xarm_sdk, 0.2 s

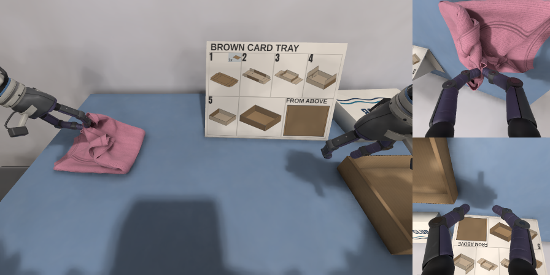R 369 -300 941, 26 1 -97, -2 100 0, 43, tips 0 -30 146, 0 30 147. L 500 351 905, 32 -41 -85, 5 91 -41, 0, tips 0 8 143, 0 -8 143. Base. Head 0 45. Camera 117 0 1245, 70 0 -71, 0 -100 0
right.set_servo_cartesian([368.7, -300.0, 940.9, 179.9, 14.9, -179.0])
right.set_gripper_position(291)
right.move_thumb(0.0, -30.2, 146.5)
right.move_index(0.0, 29.6, 147.1)
left.set_servo_cartesian([499.8, 350.9, 904.8, -154.2, 18.3, -174.8])
left.set_gripper_position(0)
left.move_thumb(0.0, 8.4, 143.3)
left.move_index(0.0, -8.0, 143.1)
base.move(0.0, 0.0, 0.0)
head.move(0.1, 45.0)

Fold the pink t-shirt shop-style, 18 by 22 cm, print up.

right.move_thumb(0.0, -29.9, 146.4)
right.move_index(0.0, 29.2, 147.0)
left.set_servo_cartesian([500.3, 362.3, 901.4, -151.4, 18.0, -173.9])
left.move_thumb(0.0, -16.2, 127.6)
left.move_index(0.0, 26.6, 119.5)
base.move(0.0, -0.2, 0.0)
